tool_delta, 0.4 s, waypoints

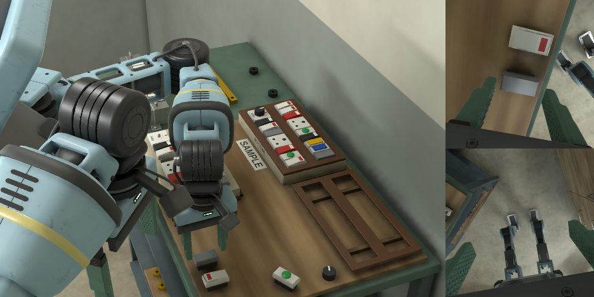R -123 575 539, 0 100 0, -34 0 -94, 110. L -47 874 845, 0 100 0, -94 0 -35, 56. Base. Camera 934, -1 60 80, 100 2 0

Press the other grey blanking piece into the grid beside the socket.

R500500500 L500500518 B500500500
